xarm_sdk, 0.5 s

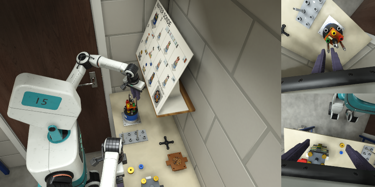R 295 -195 262, 0 0 -100, 0 100 0, 128. L 506 308 213, 13 12 -98, -68 73 0, 19. Base. Camera 280 -642 1254, 18 67 -72, 97 -25 1
right.set_servo_cartesian([295.1, -194.7, 262.0, 180.0, 0.0, -180.0])
right.set_gripper_position(850)
left.set_servo_cartesian([505.5, 307.6, 212.6, 179.9, 10.1, -137.2])
left.set_gripper_position(123)
base.move(0.0, 0.0, 0.0)

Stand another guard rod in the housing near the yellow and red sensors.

right.set_servo_cartesian([295.0, -194.8, 262.0, 179.9, 0.0, -180.0])
left.set_servo_cartesian([467.1, 241.7, 207.6, 179.8, 7.7, -144.4])
left.set_gripper_position(183)
